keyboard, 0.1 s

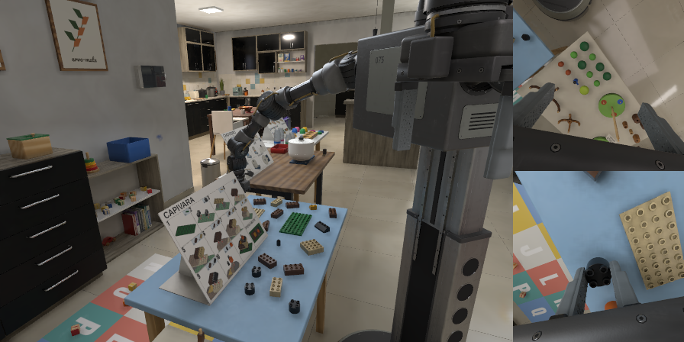R -103 575 1311, 0 100 0, 85 0 -53, 30. L 200 82 316, 0 100 0, 27 0 -96, 110. Base. Camera 619, -1 30 95, 100 3 0

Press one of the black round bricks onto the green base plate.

R> d9 r13 s8 x30
